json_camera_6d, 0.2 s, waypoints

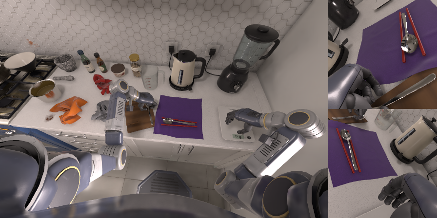R 326 83 575, 0 54 84, -57 -69 45, 45, tips 15 17 124, 21 77 125, 4 77 125, -12 78 122, -28 80 109. L -93 1 756, 0 54 84, -96 23 -14, 9, tips 17 -30 107, 17 -64 108, 6 -44 74, -10 -41 66, -21 -39 59. Base. Head 6 57. Camera 1095, 0 -54 -84
{"right": {"position": [0.326, 0.083, 0.575], "rotation": [-0.824, 0.476, -0.306, -0.566, -0.694, 0.445], "gripper": 0.045, "thumb": [0.015, 0.017, 0.124], "index": [0.021, 0.077, 0.125], "middle": [0.004, 0.077, 0.125], "ring": [-0.012, 0.078, 0.122], "little": [-0.028, 0.080, 0.109]}, "left": {"position": [-0.093, 0.001, 0.756], "rotation": [0.271, 0.807, -0.525, -0.963, 0.230, -0.144], "gripper": 0.009, "thumb": [0.017, -0.030, 0.107], "index": [0.017, -0.064, 0.108], "middle": [0.006, -0.044, 0.074], "ring": [-0.010, -0.041, 0.066], "little": [-0.021, -0.039, 0.059]}, "base": [0.000, 0.000, 0.000], "head": [0.098, 0.999]}

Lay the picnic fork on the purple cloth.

{"right": {"position": [0.326, 0.083, 0.576], "rotation": [-0.832, 0.467, -0.299, -0.554, -0.700, 0.450], "gripper": 0.044, "thumb": [0.015, 0.017, 0.124], "index": [0.021, 0.077, 0.125], "middle": [0.004, 0.077, 0.125], "ring": [-0.012, 0.078, 0.122], "little": [-0.028, 0.081, 0.110]}, "left": {"position": [-0.093, 0.005, 0.761], "rotation": [0.284, 0.804, -0.523, -0.959, 0.240, -0.150], "gripper": 0.009, "thumb": [0.017, -0.030, 0.107], "index": [0.017, -0.064, 0.108], "middle": [0.006, -0.044, 0.074], "ring": [-0.010, -0.041, 0.066], "little": [-0.021, -0.039, 0.059]}, "base": [0.000, 0.000, 0.000], "head": [0.098, 0.999]}
